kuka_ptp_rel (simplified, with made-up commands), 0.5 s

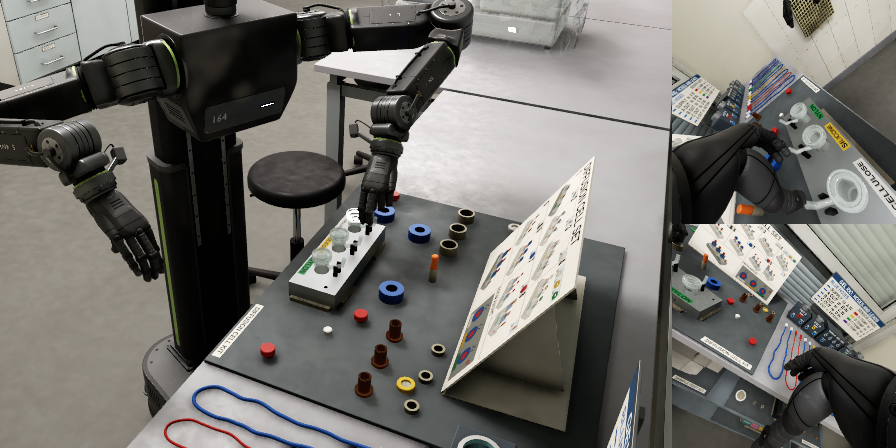R joints 120 112 -115 135 78 -64 11, 362 -371 980, 0 0 -100, 97 26 0, 81, tips 13 -10 103, 18 89 104, 3 90 105, -11 90 102, -24 88 86. L joints 104 52 -121 129 63 -35 33, 413 94 915, 0 0 -100, -55 83 0, 43, tips 13 -12 105, 20 -67 105, 5 -67 105, -8 -34 56, -18 -33 50. Torso joints 705. Base. Camera 1211 -694 1602, -63 55 -54, 65 76 3

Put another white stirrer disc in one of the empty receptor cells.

R: PTP_REL {A1 0.03, A2 -0.06, A3 0.05, A4 -0.04, A5 0.07, A6 -0.06, A7 0.01}
L: PTP_REL {A1 -2.43, A2 11.91, A3 1.79, A4 -13.81, A5 27.00, A6 -1.02, A7 -39.19}
L: GRIP(42.8)
